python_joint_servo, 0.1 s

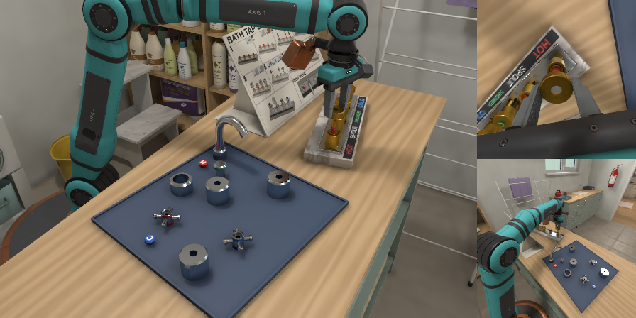R joints 11 13 80 0 86 -140, 785 -134 140, 0 0 -100, -77 -64 0, 44. Base. Camera 567 -1078 652, -2 82 -58, 100 2 -1
arm.servo_j([0.184, 0.235, 1.400, 0.001, 1.503, -2.448])
arm.gripper.move(0.044)
base.move(0.000, 0.000, 0.000)

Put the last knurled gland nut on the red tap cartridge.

arm.servo_j([0.187, 0.239, 1.421, 0.001, 1.479, -2.451])
arm.gripper.move(0.034)
